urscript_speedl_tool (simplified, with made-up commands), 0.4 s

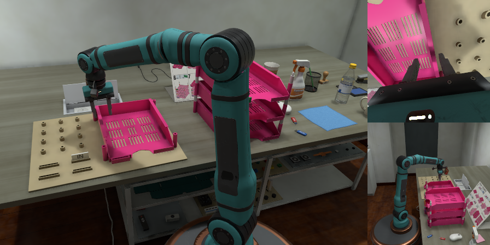R -305 619 1072, 6 100 2, -93 7 -35, 50. Camera 734, 2 52 85, 100 -4 0

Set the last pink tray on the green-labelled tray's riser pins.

speedl(in_tool([0.001, 0.003, 0.013, 0.00, 0.00, 0.00]), a=5)
rq_move(139)
